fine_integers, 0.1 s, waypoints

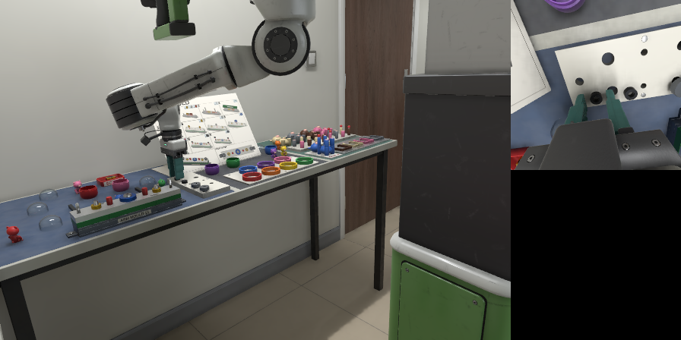R 857 74 836, 0 0 -100, -99 -12 0, 33. Base. Camera -297 473 1171, 82 -51 -27, -54 -84 -7
85697,7415,83604,23463,-20885,26,3296,0,0,0

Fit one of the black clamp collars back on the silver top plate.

85657,7346,83027,23325,-21027,-25,3296,20,-25,-1
